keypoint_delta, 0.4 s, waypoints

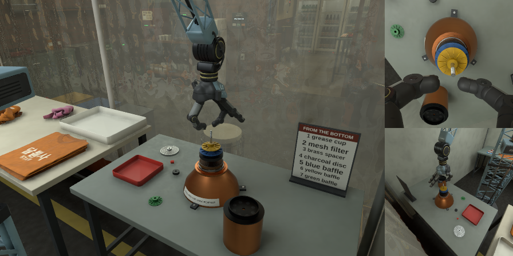R 47 411 896, -1 100 0, 87 0 48, 26, tips 0 -26 157, 30 125 157, 0 23 160, -30 124 157. Camera 693, -1 42 91, 100 3 0

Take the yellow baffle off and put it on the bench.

R506577504507501503497500501t500500500m500499500r500500500
